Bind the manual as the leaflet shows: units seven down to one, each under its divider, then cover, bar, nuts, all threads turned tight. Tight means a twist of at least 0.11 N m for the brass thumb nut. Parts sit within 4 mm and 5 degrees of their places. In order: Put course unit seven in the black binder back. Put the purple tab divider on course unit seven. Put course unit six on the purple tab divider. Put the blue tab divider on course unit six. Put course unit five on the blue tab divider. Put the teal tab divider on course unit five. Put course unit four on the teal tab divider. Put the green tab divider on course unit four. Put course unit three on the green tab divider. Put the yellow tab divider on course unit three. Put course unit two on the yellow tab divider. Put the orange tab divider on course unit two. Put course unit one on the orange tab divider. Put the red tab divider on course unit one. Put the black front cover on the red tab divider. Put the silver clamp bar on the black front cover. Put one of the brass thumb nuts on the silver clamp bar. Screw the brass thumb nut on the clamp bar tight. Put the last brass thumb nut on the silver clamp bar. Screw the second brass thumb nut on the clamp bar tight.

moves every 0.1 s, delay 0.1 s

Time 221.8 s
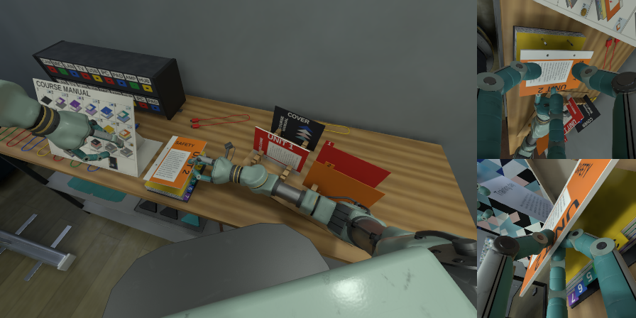C553 R459638352405506531506600498000t500490646i506505644m496505645e572625294 L408603343526589537455477586040t500528647i524486646m476486646e361555258 E487552

hold
hold
R498501500500500501500
R495503501
R493506501499500501500
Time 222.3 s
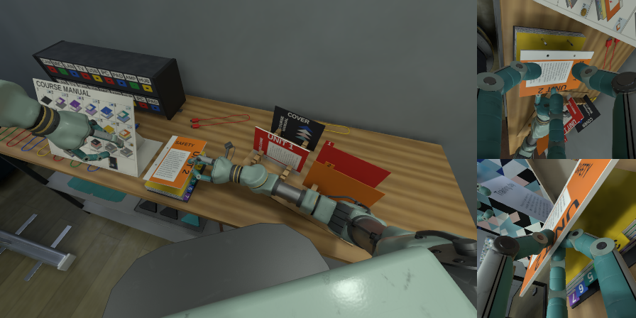C553 R459638352405506531506600498000t500490646i506505644m496505645e572624294 L408603343526589537455477586040t500528647i524486646m476486646e361555258 E487552

R492507501
R492507501499501501500
R493507501499501501500
R496507500
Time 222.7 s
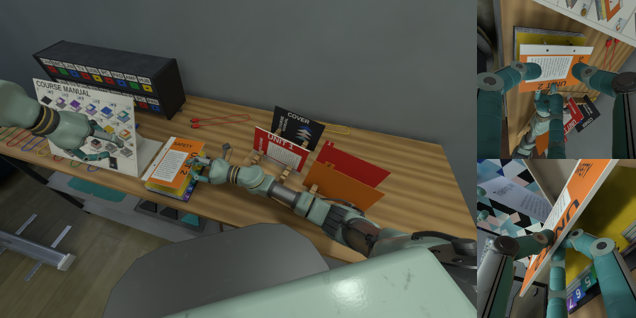C553 R456641353405506531505600497000t500490646i506505644m496505645e568626293 L408603343526589537455477586040t500528647i524486646m476486646e361555258 E487552

R499508500
R501505500
R501503501
R500501501
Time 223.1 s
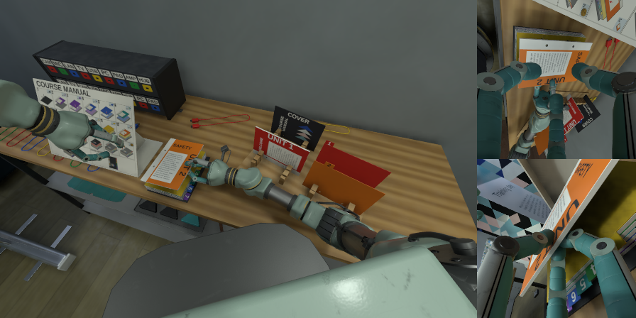C553 R455644354405506531505600496000t500490646i506505644m496505645e565628291 L408603343526589537455477586040t500528647i524486646m476486646e361555258 E487552

R499500500
R499499499
R500499497
R500499497
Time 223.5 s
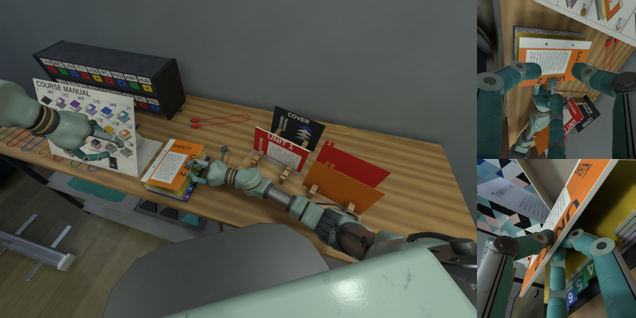C553 R455644354405506531505600496000t500490646i506505644m496505645e564628291 L408603343526589537455477586040t500528647i524486646m476486646e361555258 E487552

R501500497
R502500498
R502500499
R502502500
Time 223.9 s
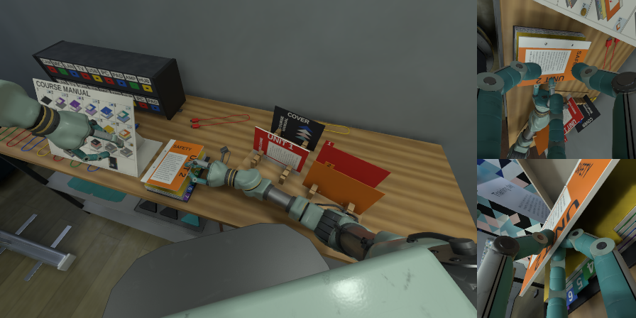C553 R454645353405506531505600496000t500490646i506505644m496505645e564629290 L408603343526589537455477586040t500528647i524486646m476486646e361555258 E487552

R501504500
R501504500
hold
hold
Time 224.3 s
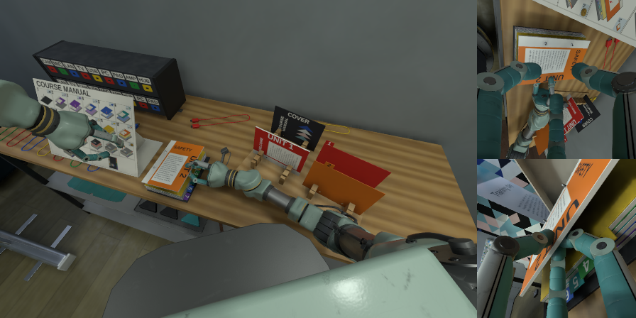C553 R455646353405506531505600496000t500490646i506505644m496505645e563629289 L408603343526589537455477586040t500528647i524486646m476486646e361555258 E487552

hold
hold
hold
R501498499499500500500
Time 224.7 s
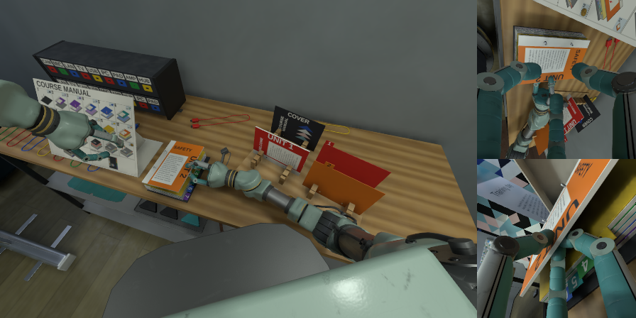C553 R455647354405506531505600496000t500490646i506504644m496504645e563629289 L408603343526589537455477586040t500528647i524486646m476486646e361555258 E487552

R501498499499500499500
R500497499499500497500
R500497500498500495500
R500496500498500494500
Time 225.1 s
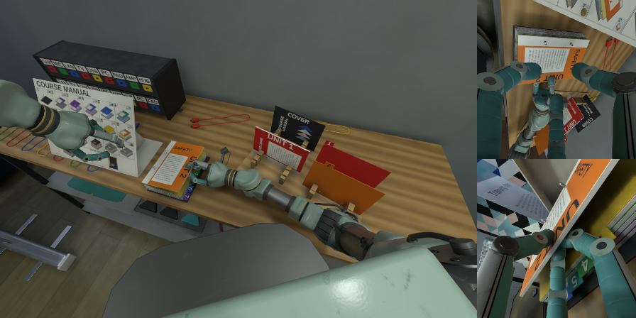C553 R455647354405508531507600495000t500490646i506504644m496504645e564628291 L408603343526589537455477586040t500528647i524486646m476486646e361555258 E487552

R500496500497500494500t500529480
hold
R501497499498500497500
R500497498499499498500
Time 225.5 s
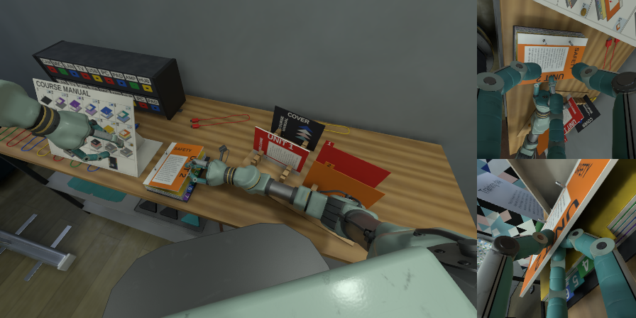C553 R454646354406515531513599492000t500490646i506505644m496505645e568623298 L408603343526589537455477586040t500528647i524486646m476486646e361555258 E487552

R501497499
hold
hold
R501498499
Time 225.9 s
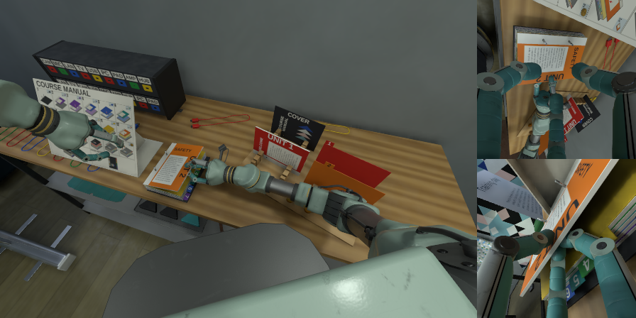C553 R454646354406517530515599492000t500490646i506505644m496505645e569621301 L408603343526589537455477586040t500528647i524486646m476486646e361555258 E487552

hold
Rt500516491i482489486m518488485
Rt500501500i499500500m501500500
R502497498t500499500i501501500m499501500
R503498498t500497500i502501500m498501500
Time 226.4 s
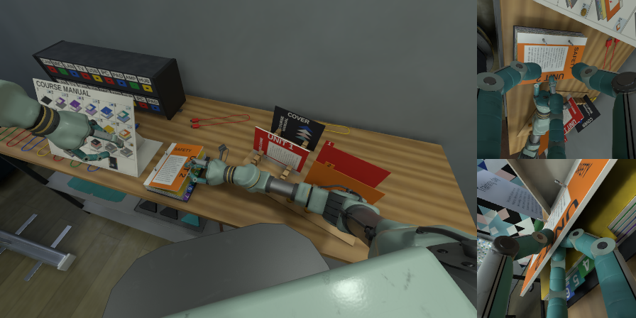C553 R454646354406517530515599492002t500489647i507506645m495506646e569620301 L408603343526589537455477586040t500528647i524486646m476486646e361555258 E487552

R503498498t500497499i502501499m497501499
R504498498t500493500i505502500m492503500
R507497497t500494500i506502501m490503500
R511496496t500497501i506502502m489503501
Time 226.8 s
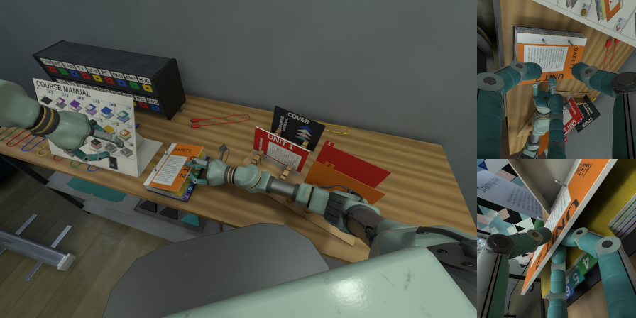C553 R455646353406516530515599492012t500483646i510508645m490508646e569621300 L408603343526589537455477586040t500528647i524486646m476486646e361555258 E487552

R516495494t500499500i505501501m491502500
R519494493i504501501m494501500
R522494493i503501501m499499501
R523493492i502500500m502499500
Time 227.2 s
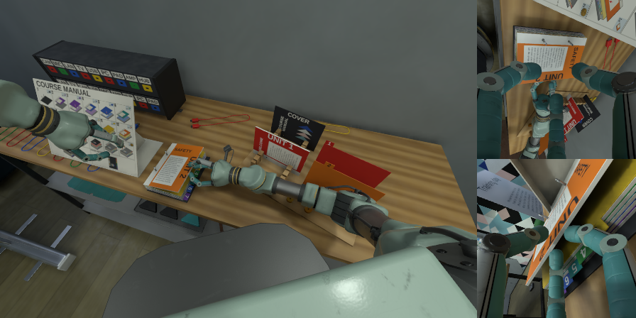C553 R459645352406517530515599492024t500481646i516510647m480511646e574620300 L408603343526589537455477586040t500528647i524486646m476486646e361555258 E487552

R524489492i501500500m504498500
R524484491i500499500m503499500
R524475491501499499500i499500500
R525465492502498496500
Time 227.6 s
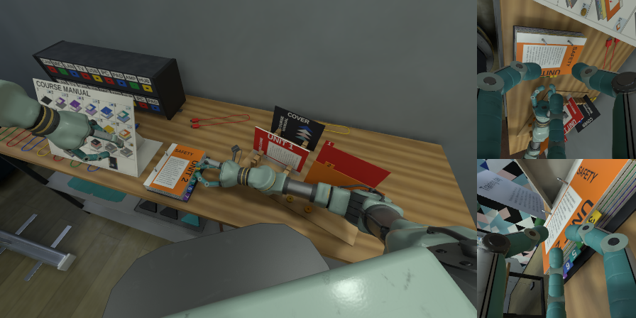C553 R467642350406517530515599492023t500481646i518510647m483509647e582617299 L408603343526589537455477586040t500528647i524486646m476486646e361555258 E487552

R530459492503495492500
R538458492505492487500
R545461490505490483500
R550465489507488479500
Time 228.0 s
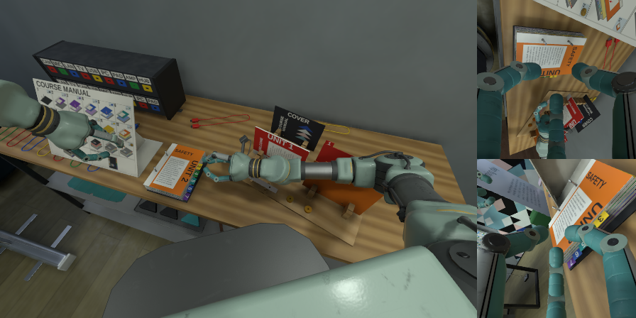C553 R476630347406524526524597497022t500481646i517510647m484509647e594596312 L408603343526589537455477586040t500528647i524486646m476486646e361555258 E487552

R553467488507487478500
R555470488508486477500
R557472487508485476500
R554476487508486476500
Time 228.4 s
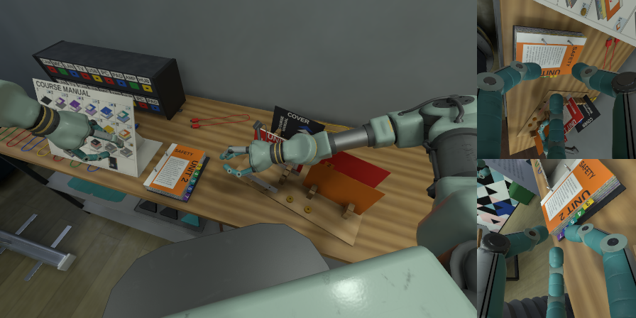C553 R492621343412544516545589509022t500481646i517510647m484509647e603563320 L408603343526589537455477586040t500528647i524486646m476486646e361555258 E487552

R546481489506488480500
R536486491505490483500
R529489492504491486500
R526490492504492488500
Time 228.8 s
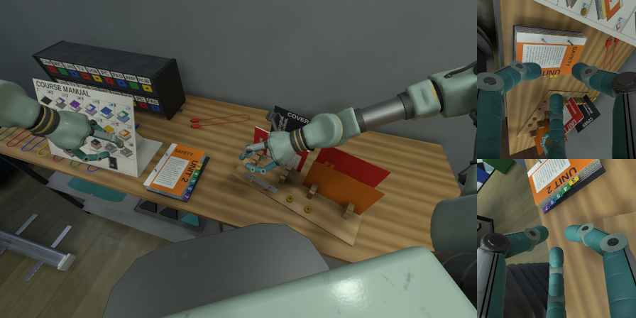C553 R507616340421561509561576521022t500481646i517510647m484509647e607539317 L408603343526589537455477586040t500528647i524486646m476486646e361555258 E487552

R529489491504491487500e510477486
R541487489506489482500e520482477
R553485487508486477500e528486469
R562485486510485473500e531488465
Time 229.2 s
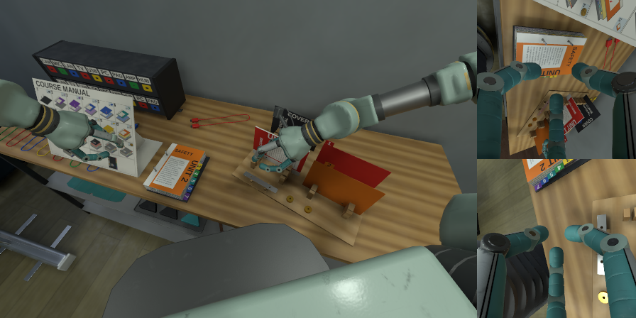C553 R518612337431572505569565532022t500481646i517510647m484509647e610529313 L408603343526589537455477586040t500528647i524486646m476486646e361555258 E487552

R565486485510484471500e529493466
R566488484510483470500e526496468
R566490484510482470500e524501470
R565492484510482471500e521505472
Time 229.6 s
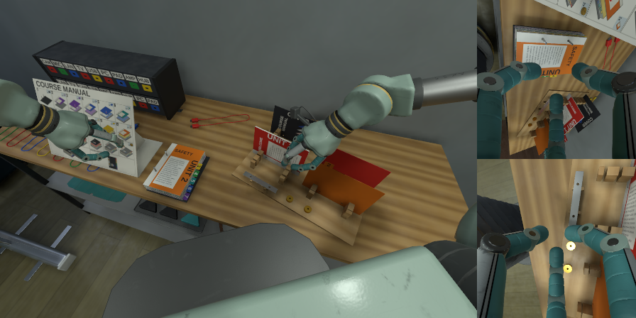C553 R538609332455589504578537551022t500481646i517510647m484509647e620526301 L408603343526589537455477586040t500528647i524486646m476486646e361555258 E487552

R565495484510482471500e521511473
R565499483510483471500e520517474
R565503483510483471500e519523475
R562507483509483472500e517527477
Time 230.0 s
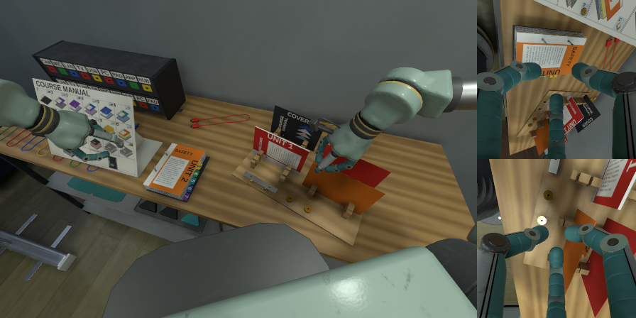C553 R557608328480598508574510566022t500481646i517510647m484509647e628530291 L408603343526589537455477586040t500528647i524486646m476486646e361555258 E487552

R556510484508485474500e516528478
R544510487506488479500e513527483
R532508490504491485500e507522488
R518504493502495491500
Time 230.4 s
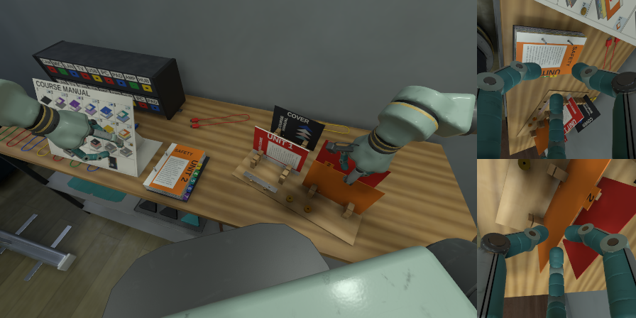C553 R577611324507598517560482578022t500481646i517510647m484509647e634539282 L408603344526589537455477586040t500528647i524486646m476486646e361555259 E487552

R509501496
hold
hold
hold
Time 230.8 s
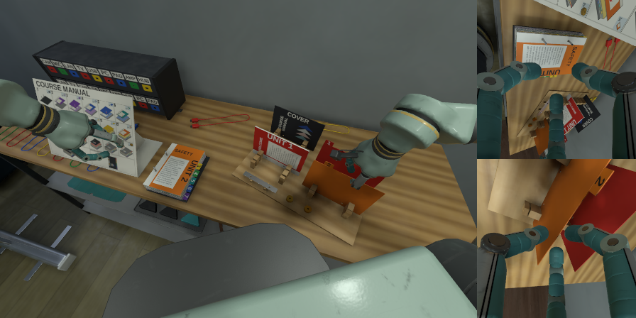C553 R581612323512598518557478579022t500481646i517510647m484509647e635543280 L408603344526589537455477586040t500528647i524486646m476486646e361555259 E487552

hold
hold
R500500498
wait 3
R502501501497500502500
R504503503494500504500
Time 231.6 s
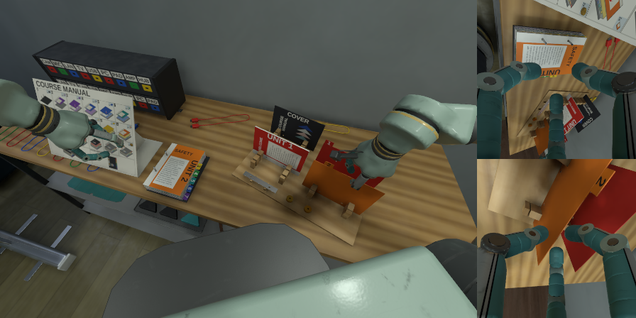C553 R581613323512598518557478579022t500481646i517510647m484509647e635543280 L408603344526589537455477586040t500528647i524486646m476486646e361555259 E487552

R507506508487500509500
R510509511482500512500e501506502
R511512513479500515500e498505506
R510514513480500515500e496503511
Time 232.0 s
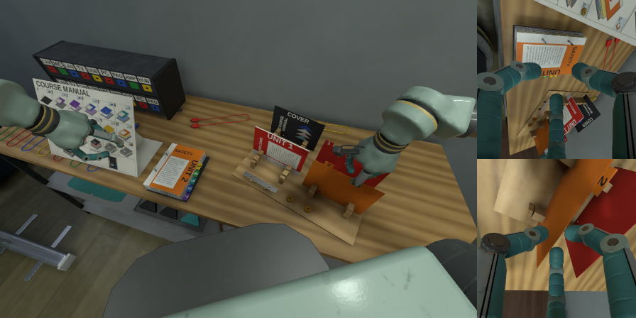C553 R582615325505600507558491581022t500481646i517510647m484509647e636544280 L408603344526589537455477586040t500528647i524486646m476486646e361555259 E487552

R507516510484500512500e495501513
R505517507490500508500e495503513
R502518502494500504500
R501517500
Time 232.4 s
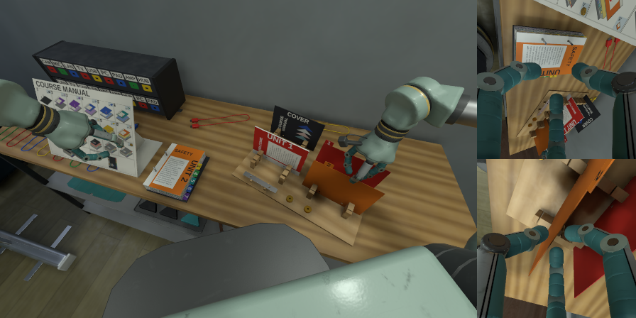C553 R584620327491599487557516580022t500481646i517510647m484509647e634545282 L408603344526589537455477586040t500528647i524486646m476486646e361555258 E487552

R500514498
R500511499
hold
hold
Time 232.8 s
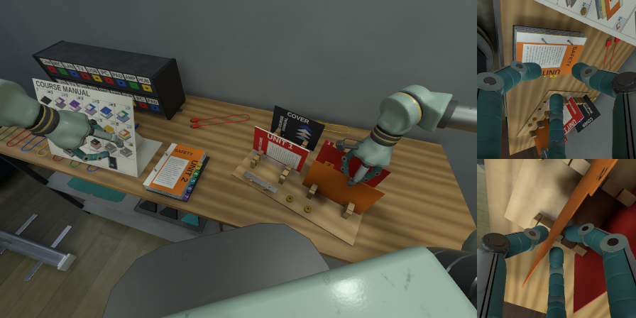C553 R585625328490598485557518580022t500481646i517510647m484509647e634546284 L408603343526589537455477586040t500528647i524486646m476486646e361555259 E487552

hold
hold
Rt500504500i496498500m504498500
Ri495497500m505497500
Rt500504500
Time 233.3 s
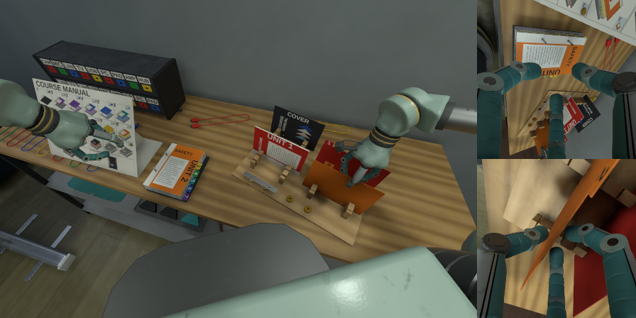C553 R585626328490598485557518580021t500482646i516510647m484509647e633546284 L408603343526589537455477586040t500528647i524486646m476486646e361555259 E487552

Rt500504501i495497500m505497500
Rt500504501i495497500m505497500
Rt500505500i495497500m505497500
Rt500506499i495497499m505497499
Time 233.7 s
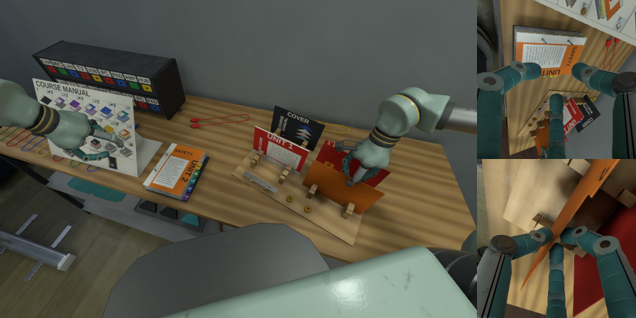C553 R585626328490598485557518580008t500487647i510506647m490506647e633546284 L408603344526589537455477586040t500528647i524486646m476486646e361555259 E487552

Rt500501499i495497499m505497499
Rt500508496i492495495m508495495
R500499499t500519489i478487483m522487483
Rt500529479i468481468m533481467
Rt500531477i466481465m535480464
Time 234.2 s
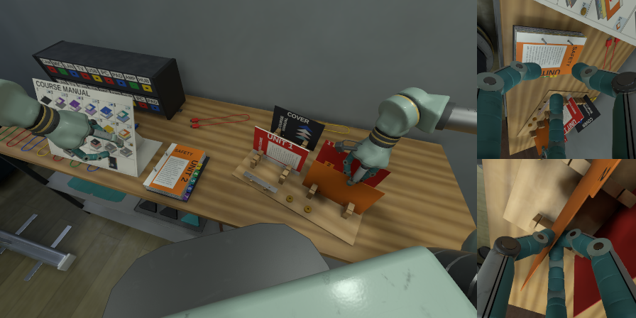C553 R585626328490598485557518580000t500490647i506503646m494503646e633546284 L408603344526589537455477586040t500528647i524486646m476486646e361555259 E487552

Rt500531477
hold
Rt500530478
R500498499500500501500
R500497499
R500494499501500500500e501503500
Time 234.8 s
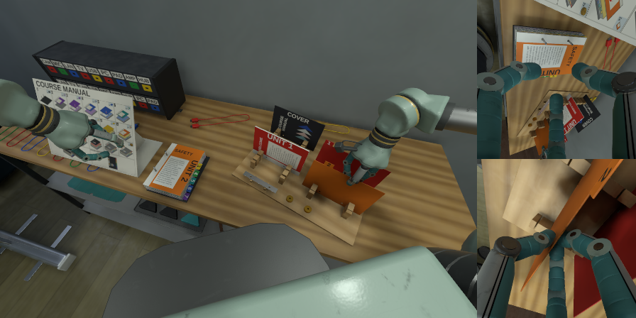C553 R585626328490598485557518580000t500491646i505503645m495503646e634547284 L408603344526589537455477586040t500528647i524486646m476486646e361555259 E487552

R500489499502500499500e501503499
R500481499503500498500e503503496
R499472498504500497500
R499462497
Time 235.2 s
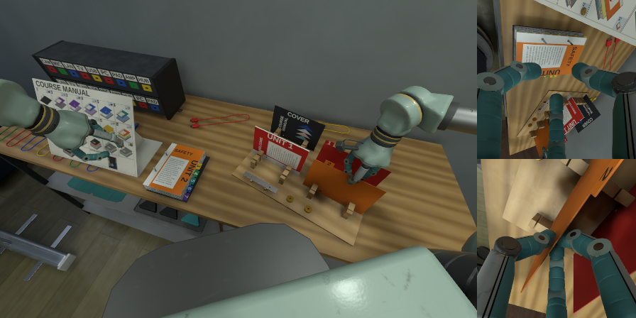C553 R585624328491599487557516581000t500491646i505503645m495503646e634548283 L408603343526589537455477586040t500528647i524486646m476486646e361555258 E487552

R499452497503500498500
R499443498
R499436498501500499500
R500431499
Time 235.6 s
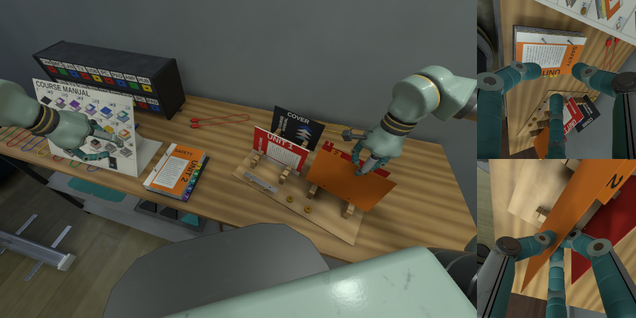C553 R585611328493599491558511581000t500492646i504503645m495503646e635547280 L408603343526589537455477586040t500528647i524486646m476486646e361555259 E487552

R499429499
R493435500499501502500
R485446501498503505500
R470468503496507509500
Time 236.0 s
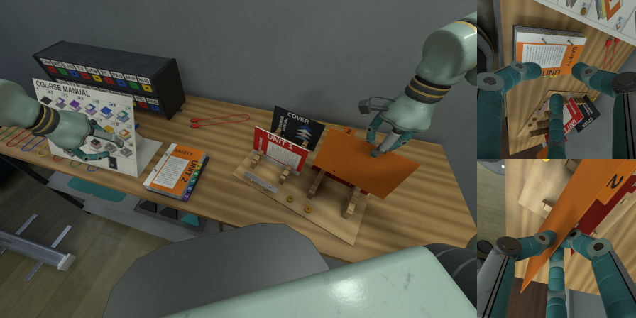C553 R584589328493599492558511581000t500492646i504503645m495503646e635543281 L408603344526589537455477586040t500528647i524486646m476486646e361555259 E487552

R457489506495511513500e489488520
R444508508494514517500
R436520510493516520500
R431527510493517522500
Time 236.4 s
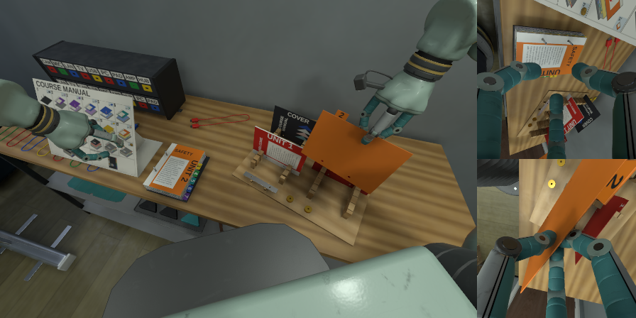C553 R573583330481597489563521575000t500492646i504503645m495503646e632538287 L408603344526589537455477586040t500528647i524486646m476486646e361555259 E487552

R429529510493517523500
R428530510493517524500
R428530510493518524500
R428530510493518524500e482517527
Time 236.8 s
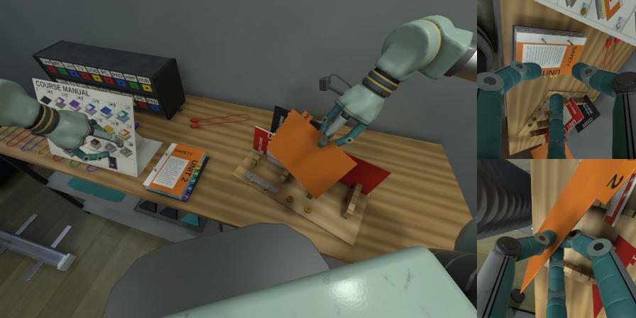C553 R550591334457589487568542560000t500492646i504503645m495503646e628541294 L408603343526589537455477586040t500528647i524486646m476486646e361555258 E487552

R428531510493518523500
R429531510493518523500
R429531510493518523500
R429531509493518524500
